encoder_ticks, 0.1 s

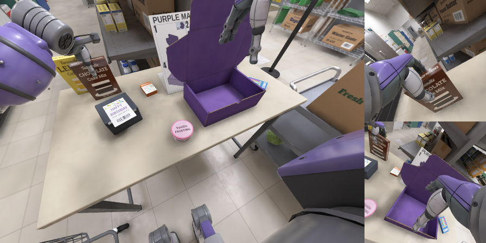R joints 41 117 14 129 99 -62 47, 429 -283 1062, 0 0 -100, 100 0 0, 96, tips 15 -12 123, 21 106 124, 4 106 125, -13 107 122. L joints 108 24 -62 77 30 -74 52, 737 122 944, 26 4 -96, -96 -11 -26, 65, tips 15 -7 124, 21 -87 126, 4 -86 125, -12 -87 122. Torso joints 328. Base. Camera 180 -29 1199, 54 -23 -81, -39 -92 0
2520,3381,2207,3519,3172,1341,2585,96,15,-12,123,21,106,124,4,106,125,-13,107,122,3279,2326,1340,2919,2390,1207,2642,65,15,-7,124,21,-87,126,4,-86,125,-12,-87,122,328,0,0,2048

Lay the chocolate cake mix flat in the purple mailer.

2520,3381,2207,3519,3172,1341,2585,96,15,-12,123,21,106,124,4,106,125,-13,107,122,3279,2327,1340,2918,2390,1207,2641,55,15,-13,124,21,-83,126,4,-81,125,-12,-82,122,328,0,0,2048
